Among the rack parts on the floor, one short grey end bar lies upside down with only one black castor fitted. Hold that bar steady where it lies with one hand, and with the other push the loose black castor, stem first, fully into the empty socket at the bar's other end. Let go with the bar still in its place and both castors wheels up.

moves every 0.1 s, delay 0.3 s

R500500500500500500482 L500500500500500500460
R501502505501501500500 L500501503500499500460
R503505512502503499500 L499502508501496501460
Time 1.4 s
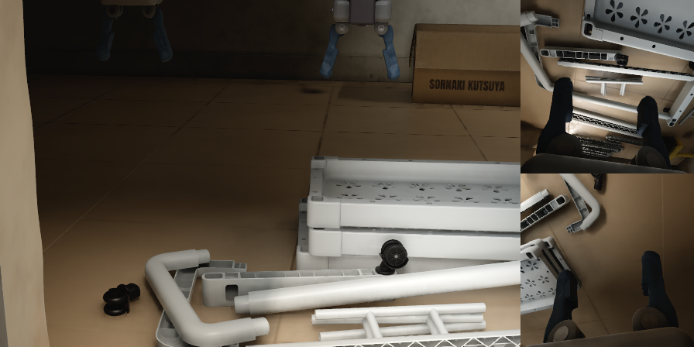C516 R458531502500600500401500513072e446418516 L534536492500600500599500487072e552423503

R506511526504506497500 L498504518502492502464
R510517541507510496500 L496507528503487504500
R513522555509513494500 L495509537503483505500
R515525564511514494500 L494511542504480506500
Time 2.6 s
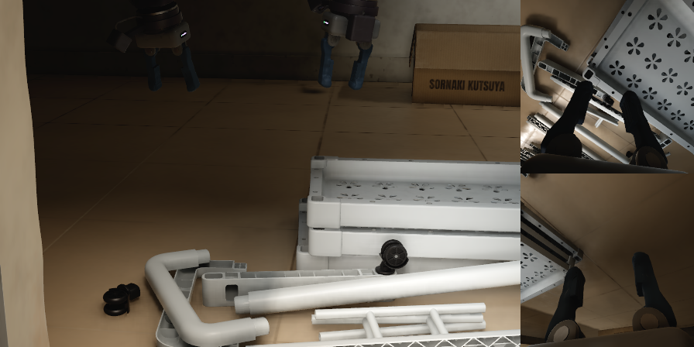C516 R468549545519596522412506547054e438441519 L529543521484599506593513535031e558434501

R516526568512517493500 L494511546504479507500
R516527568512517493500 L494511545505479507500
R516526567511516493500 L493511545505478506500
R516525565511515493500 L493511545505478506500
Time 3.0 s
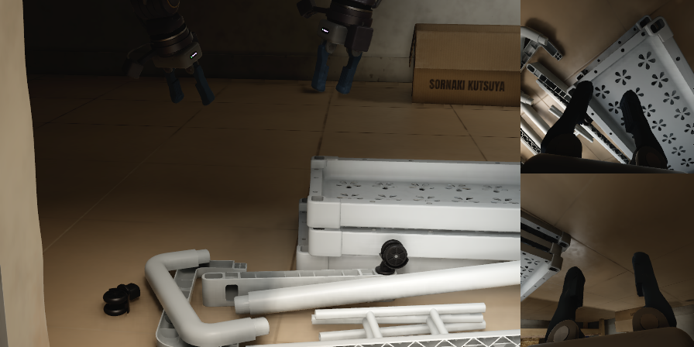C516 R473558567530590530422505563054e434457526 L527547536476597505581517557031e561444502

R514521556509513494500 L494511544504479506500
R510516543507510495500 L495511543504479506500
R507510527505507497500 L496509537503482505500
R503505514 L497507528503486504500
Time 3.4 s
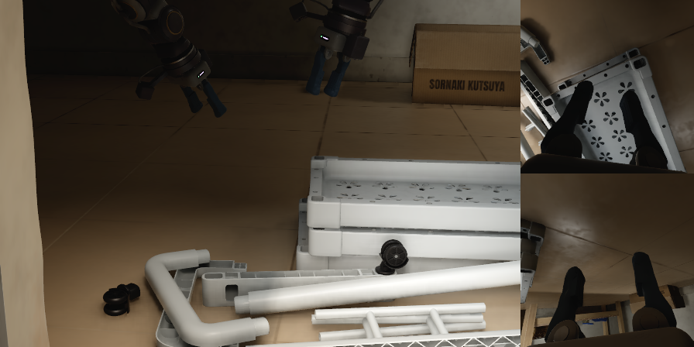C516 R478565586541584535433502574054e433469536 L525550548469595504566518573031e563453505

R501502505 L497504517502491503500
hold
hold
L500500501
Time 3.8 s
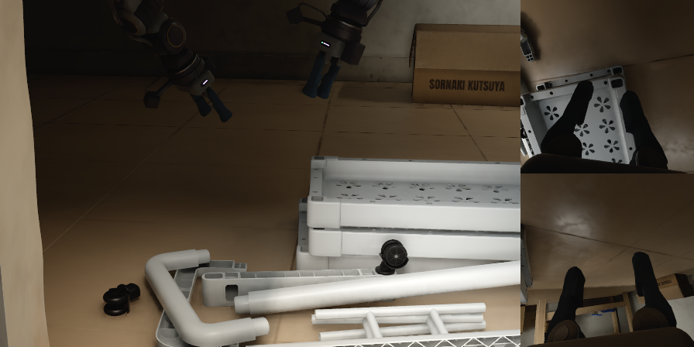C516 R480569595547581536439500579054e432476544 L524553560464593501549518585031e566466512

hold
hold
hold
B502499501
B509498503
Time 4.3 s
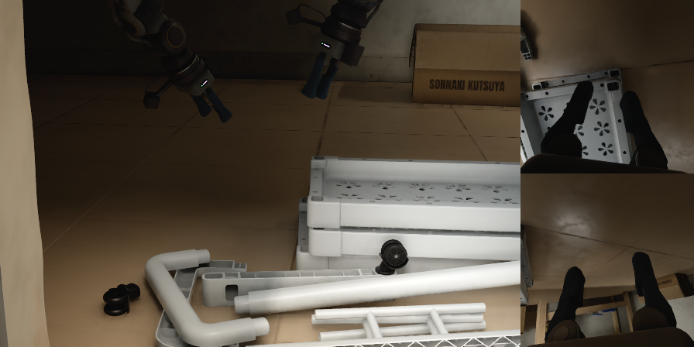C516 R480569595547581536439500579054e432476544 L524553561463593501547518586031e566467513

B518497506
B527495509
B536493511
B544491514
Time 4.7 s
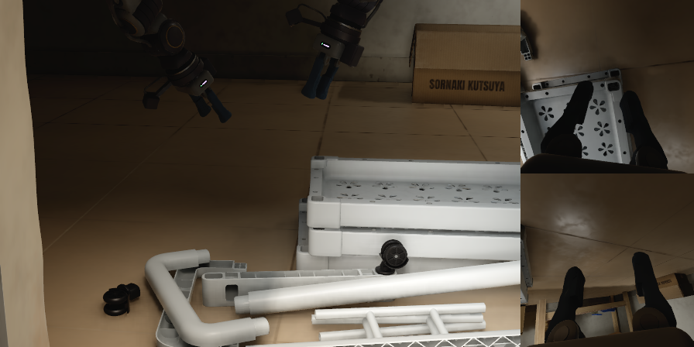C516 R479569593546581537439500579054e432476540 L523553559463593501546518587031e565467510

B551490516
B556489518
B561488520
B565487521
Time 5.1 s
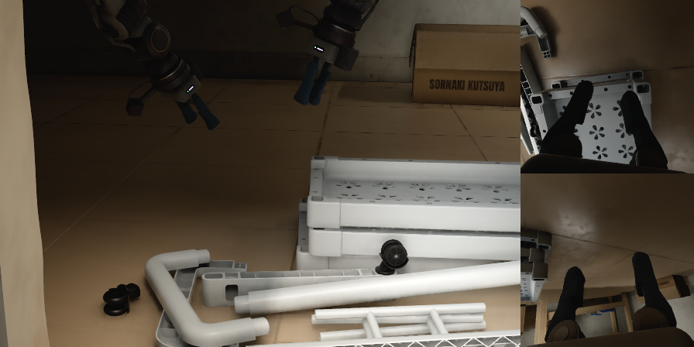C516 R474569576545581538436500577054e429476526 L519553544463593499544518588031e563467499

B567487522
B569487523
B569487523
B568487522
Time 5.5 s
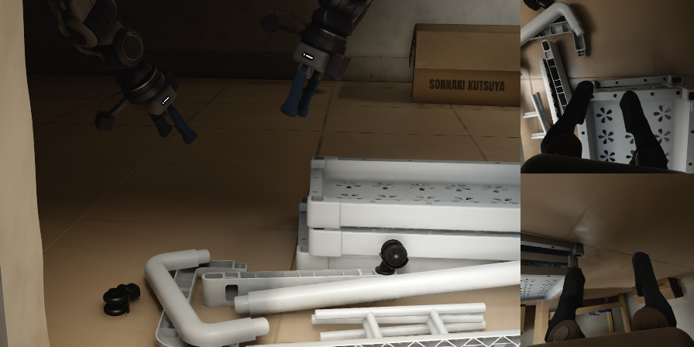C516 R466569547543581540431500573054e424476496 L512553518463593497538518591031e560467477

B566487521
B562488520
B557489519
B552490517
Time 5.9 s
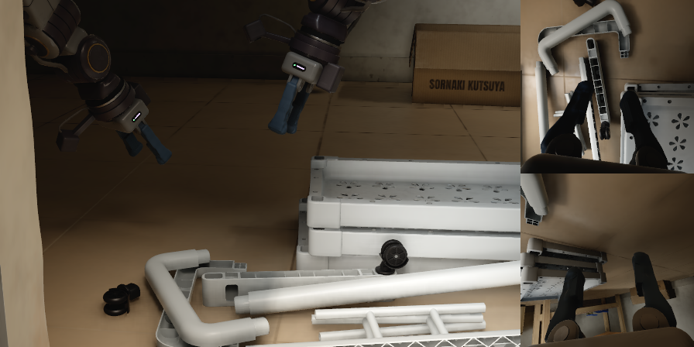C516 R458569511540581544426500567054e421476453 L507553485463593494531518593031e557467445

B546491515
B538492512
B529494509
B521496507
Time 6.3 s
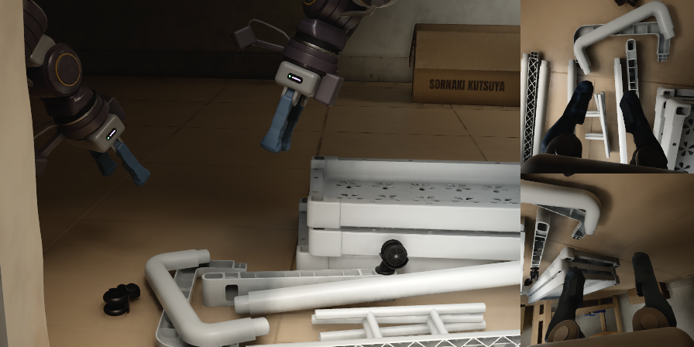C516 R455569488537581545423500564054e420476432 L505553465463593492527518595031e557467430

B512497504
hold
hold
hold
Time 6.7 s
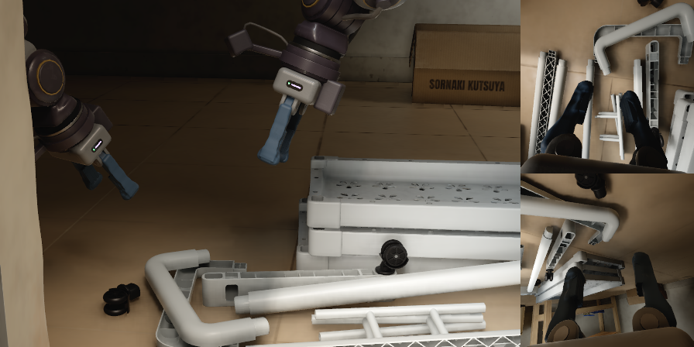C516 R454569475536581546421500562054e421476415 L505553453464593491524518595031e558466417

hold
hold
hold
hold
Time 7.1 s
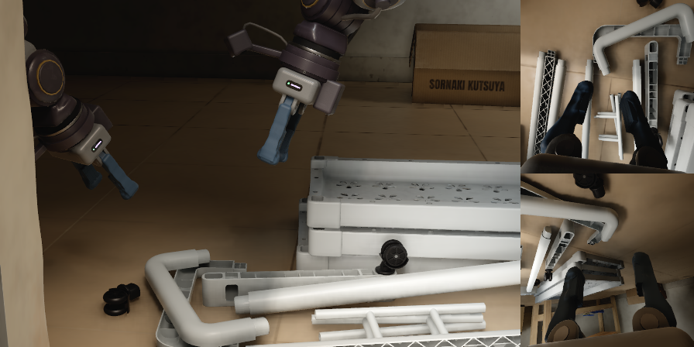C516 R454569476536581547421500562054e420476415 L504553454464593492524518595031e557467417

hold
hold
hold
hold
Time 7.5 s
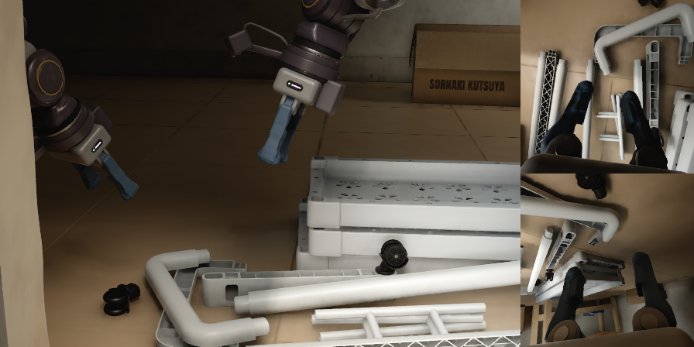C516 R454569476536581546421500562054e421476415 L504553453464593492524518595031e557467417

R500502500 L500502500
R500507500e500507500 L500507500e500507500
R500515501e500516500 L500515501e500516500
R500522500e500523499 L500522500e500523499
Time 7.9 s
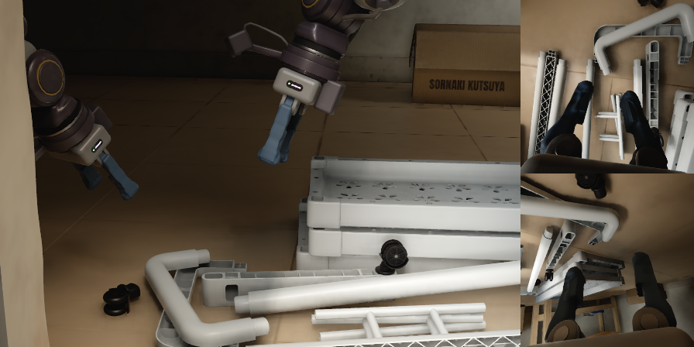C516 R454569475536581546421500562054e420476415 L505553453464593492524518595031e557467417

R500523500e500524499 L500523500e500524499
R500518499e500518499 L500518499e500518500
L500510500
R500504500 L500504500
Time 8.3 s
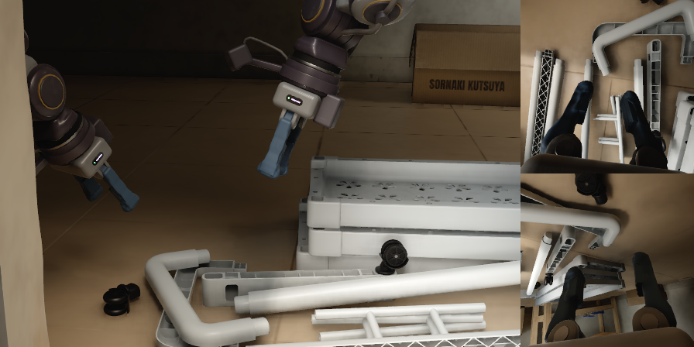C516 R454575476536581546421500562054e421482415 L505559453464593492524518595031e557472417

hold
hold
hold
R500507500
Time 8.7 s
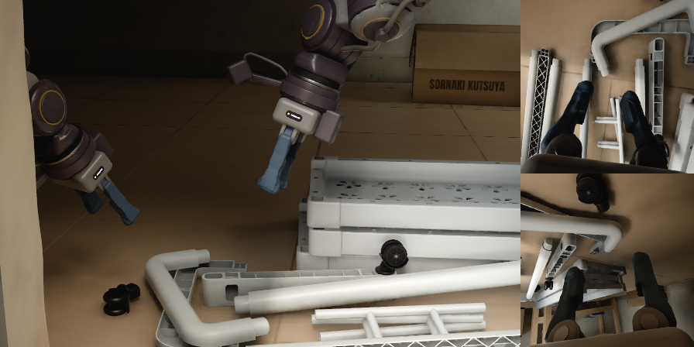C516 R454577475536581546421500562054e421485415 L505562453464593492524518595031e557475417

R501515499
R502527499
R503536498500499500500
R503536498
R502529498
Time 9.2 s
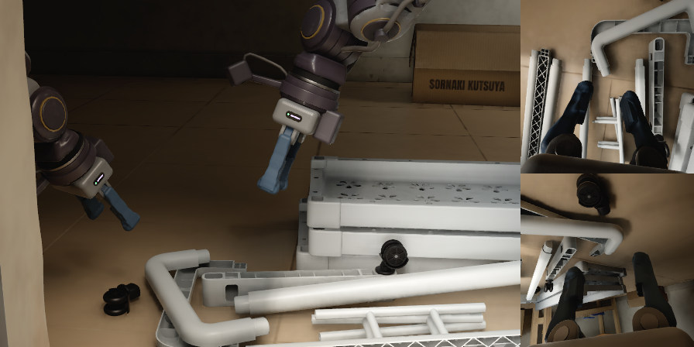C516 R454580475536581546421500562054e421486416 L504562453464593492524518595031e557475417

R501518499
hold
hold
hold
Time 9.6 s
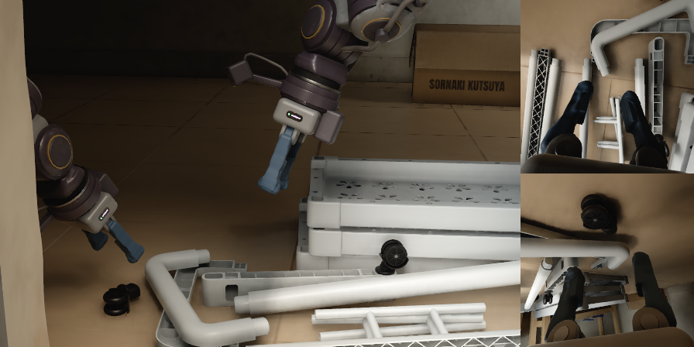C516 R455591475536581547421500561054e425492423 L505562454464593492524518595031e557475417

hold
R500505500
R500510500
R500519499500499499500
R501527499
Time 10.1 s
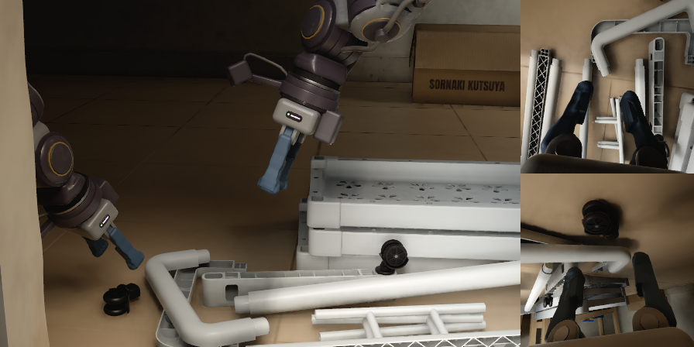C516 R455592475536581547421500561054e426493424 L505562453464593492524518595031e557475417

R501531499
R501531500500499499500
R501527500
R500521500
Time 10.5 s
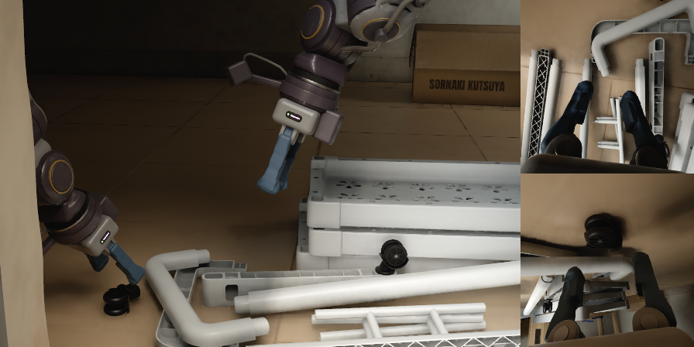C516 R455600474536580547420500560054e428497432 L504562453464593492524518595031e557475417

R499515499
R499510499
Re509503522
hold
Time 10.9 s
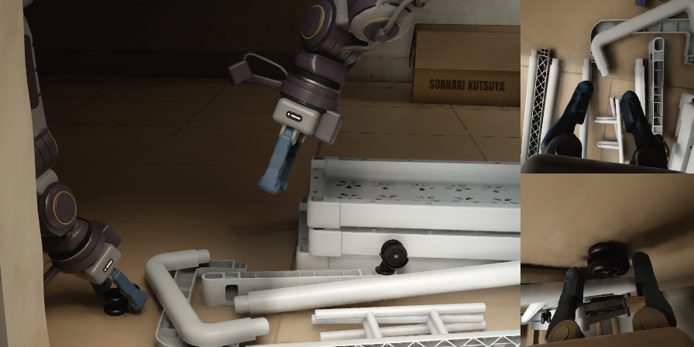C516 R455607475537580548420501560054e432500443 L505562454464593492524518595031e557475417

hold
hold
hold
R500500500500500501460
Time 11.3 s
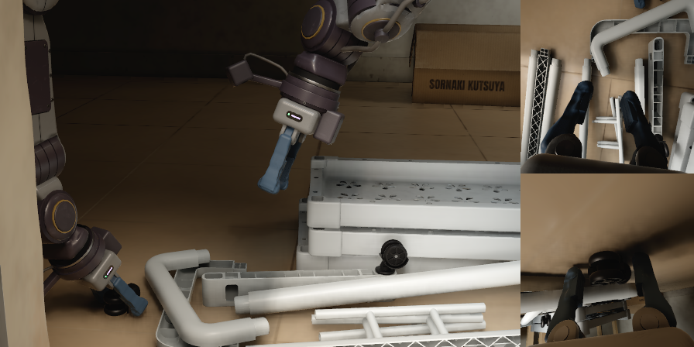C516 R455608475536580548420501560054e435502452 L505562454464593492524518595031e557475417

R500500500500500501460
R500500500500500500460
hold
R500500501500500500460
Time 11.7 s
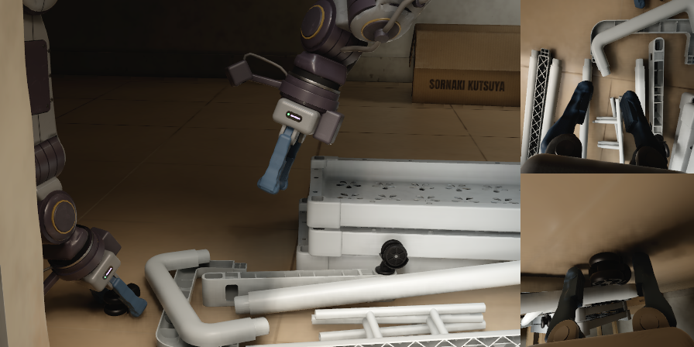C516 R455608475536580547420500560054e435502451 L505562454464593492524518595031e557475417

R500500501500500500460
hold
hold
R501500499
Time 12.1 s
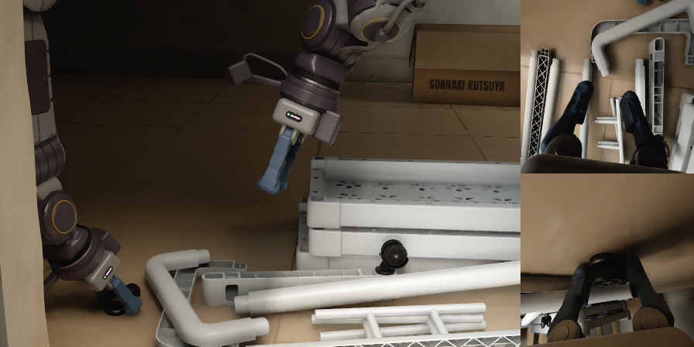C516 R455608474536580547420500560034e435502451 L504562453464593492524518595031e557475417

R503497499
R502491499
R500482498498499500500e486489447
R498475495496497500500e489485441
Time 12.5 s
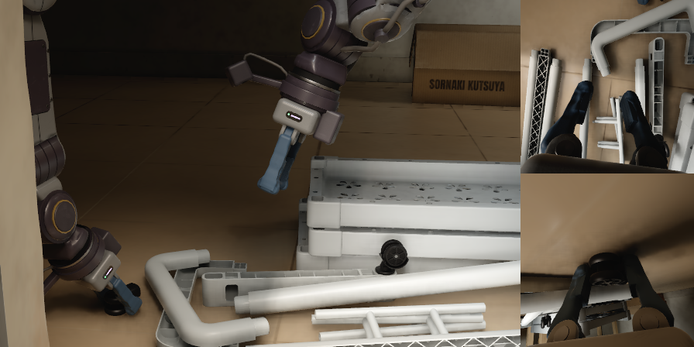C516 R455608474536580547420501560034e435502451 L505562453464593492524518595031e557475417

R498474492491495500500
R500476490487492500500
R504480488484489500500
R506482486482488499500
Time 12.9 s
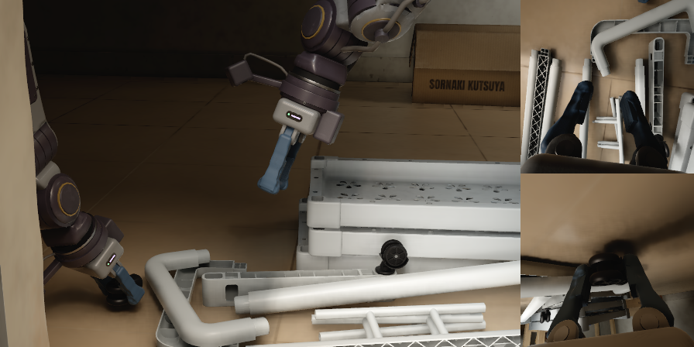C516 R456602473535583544418504558034e431498434 L504562453464593491524518595031e557475417

R507484483480487499500
R506485482479487499500
R505485482479487500500
R505485482479487500500
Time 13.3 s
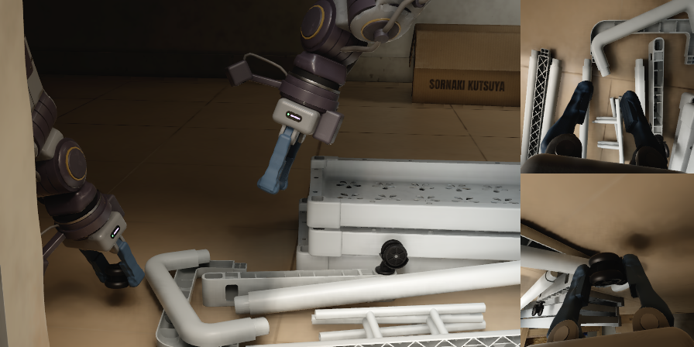C516 R457596469531590532412514546034e433493423 L505562454464593492524518595031e557475417

R506485482479487500500
R507485482479487500500
R507485482479487500500
R507485482480487500500
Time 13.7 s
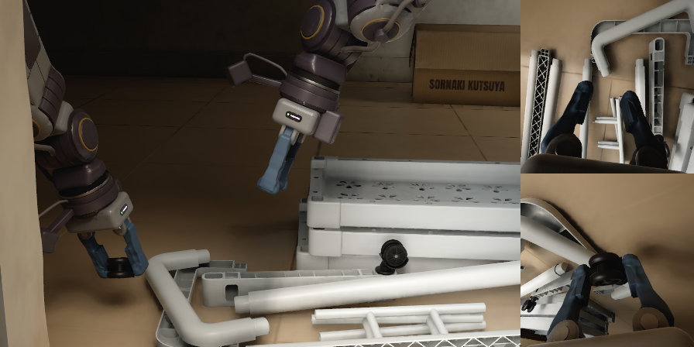C516 R459591463528595515407523528034e437490418 L504562453464593492524518595031e557475417

R507485483480488499500
R506486484481489499500
R505489487484491499500
R503492490488493500500
